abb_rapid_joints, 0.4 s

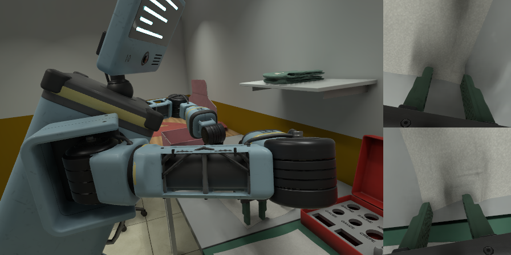R joints 122 34 -106 112 87 -75 -17, 452 -126 21, -1 1 -100, 100 8 -1, 42. L joints 122 30 -105 116 84 -77 2, 427 103 21, 0 1 -100, -99 -11 0, 39. Torso joints 356. Base. Camera 134 -691 466, 25 94 -24, 95 -28 -10
T_ROB_R: MoveAbsJ [122.2,34.0,-105.6,111.9,86.6,-75.2,-16.8], vmax, fine, tool0;
T_ROB_R: g_MoveTo 41.6;
T_ROB_L: MoveAbsJ [121.7,30.4,-105.2,115.5,84.3,-77.0,1.8], vmax, fine, tool0;
T_ROB_L: g_MoveTo 38.6;
Set_torso [355.8];
Set_base [0.0,0.0,0.0];

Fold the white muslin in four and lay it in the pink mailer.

T_ROB_R: MoveAbsJ [123.3,33.2,-104.5,110.3,88.5,-76.3,-18.0], vmax, fine, tool0;
T_ROB_L: MoveAbsJ [123.7,30.1,-105.1,114.1,86.7,-77.1,0.1], vmax, fine, tool0;
T_ROB_L: g_MoveTo 41.6;
Set_torso [355.0];
